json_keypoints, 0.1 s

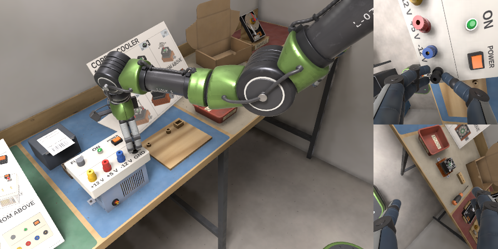R 491 -79 217, 57 14 -81, 80 -30 51, 126, tips 0 -75 146, 12 74 147, -12 74 147. L 588 530 144, -23 4 -97, 95 -19 -24, 21, tips 0 19 145, 12 -18 147, -12 -18 146. Base. Camera -30 727 703, 66 -41 -63, -57 -82 -7
{"right": {"points": [422.7, -96.3, 314.5, 432.4, -57.0, 180.0, 549.8, -101.0, 254.9], "thumb": [0.0, -74.9, 145.6], "index": [11.5, 73.7, 146.7], "middle": [-11.5, 73.7, 146.7]}, "left": {"points": [615.4, 524.9, 260.8, 607.0, 526.2, 139.4, 568.3, 533.9, 148.9], "thumb": [0.0, 19.5, 145.3], "index": [11.5, -18.4, 146.7], "middle": [-11.5, -18.1, 146.1]}, "base": [0.0, 0.0, 0.000]}

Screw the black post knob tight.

{"right": {"points": [422.8, -96.2, 314.5, 432.4, -56.9, 180.0, 549.9, -100.8, 254.9], "index": [11.5, 73.6, 146.8], "middle": [-11.5, 73.6, 146.8]}, "left": {"points": [615.2, 539.6, 261.8, 608.1, 537.4, 140.3, 571.0, 524.3, 149.4], "thumb": [0.0, 19.2, 145.3], "index": [11.5, -18.5, 146.6], "middle": [-11.5, -18.2, 146.1]}, "base": [0.1, 0.0, 0.000]}
